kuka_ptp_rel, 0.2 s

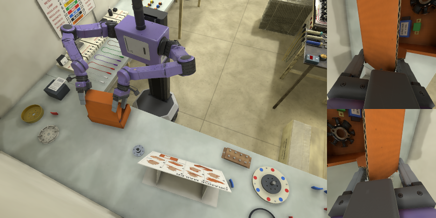R joints 108 39 79 100 -81 -66 -35, 613 -74 186, 55 30 -78, 68 38 63, 72. L joints 123 44 65 115 -84 -77 6, 563 136 184, 62 -1 -78, -78 2 -62, 73. Torso joints 713. Base. Camera 930 672 1105, -45 -27 -85, -47 88 -3

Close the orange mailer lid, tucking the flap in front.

R: PTP_REL {A1 -0.65, A2 3.10, A3 -1.31, A4 5.58, A5 -7.50, A6 3.34, A7 4.36}
R: GRIP(68.2)
L: PTP_REL {A1 -0.05, A2 1.18, A3 -1.90, A4 5.26, A5 -7.48, A6 0.25, A7 6.37}
L: GRIP(67.5)
